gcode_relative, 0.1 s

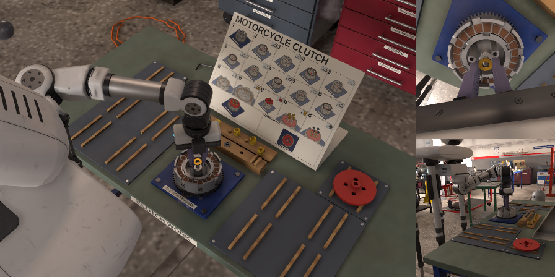R 598 0 87, 0 0 -100, 71 -70 0, 21. Base. Camera 34 -474 1026, 51 40 -76, 62 -79 0

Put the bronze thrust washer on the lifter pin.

G91 G1 X-0.2 Y0.1 Z-0.6 A0.0 B0.0 C0.0 S0.0
